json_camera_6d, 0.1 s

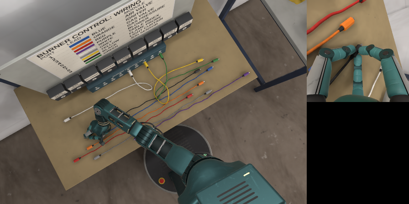R -342 177 1250, -68 47 57, -70 -64 -31, 10, tips 0 -15 151, 9 5 149, -13 8 152. Base. Camera 1281, 0 -13 -99
{"arm": {"position": [-0.342, 0.177, 1.250], "rotation": [-0.219, 0.614, -0.758, -0.704, -0.638, -0.313], "gripper": 0.010, "thumb": [0.000, -0.015, 0.151], "index": [0.009, 0.005, 0.149], "middle": [-0.013, 0.008, 0.152]}, "base": [0.000, 0.000, 0.000]}

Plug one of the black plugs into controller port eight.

{"arm": {"position": [-0.342, 0.177, 1.252], "rotation": [-0.223, 0.615, -0.756, -0.703, -0.639, -0.312], "gripper": 0.000, "thumb": [0.000, -0.007, 0.147], "index": [0.003, 0.002, 0.146], "middle": [-0.001, 0.000, 0.145]}, "base": [0.000, 0.000, 0.000]}
